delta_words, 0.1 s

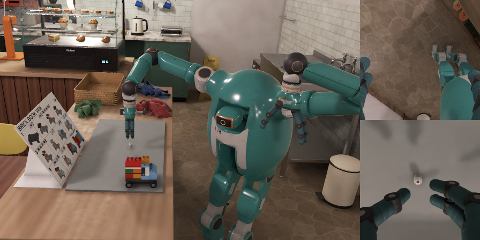R -210 721 1496, 1 100 -1, 9 -1 -100, 25, tips 0 -22 145, 12 21 146, -12 21 146. L 372 467 1037, 0 100 0, -72 0 69, 126, tips 0 75 145, 12 -74 147, -12 -74 147. Base. Camera 807, 2 39 92, 100 -5 0

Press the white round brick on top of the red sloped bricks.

R left 2 down 2 away 5 tipaway 0 open 1t500499500i500500500m500500500 L right 0 B500500500
